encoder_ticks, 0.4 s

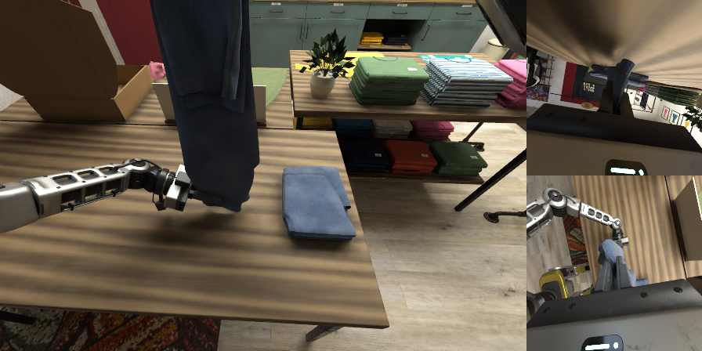R joints 107 3 -58 63 103 -98 -17, 450 85 1315, 2 50 -87, 100 -5 0, 9. L joints 57 43 -91 66 -25 58 -112, 463 125 861, -5 -91 -41, 100 -5 0, 6. Torso joints 471. Base. Head 0 49. Camera 118 0 1342, 66 0 -75, 0 -100 0
3269,2081,1388,2762,3215,928,1851,9,2700,2532,1011,2793,1766,2708,770,6,471,0,0,2048,2047,2601

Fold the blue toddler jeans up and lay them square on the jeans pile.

3270,2082,1389,2760,3215,926,1849,6,2706,2533,1001,2797,1769,2723,809,5,471,0,0,2048,2049,2601
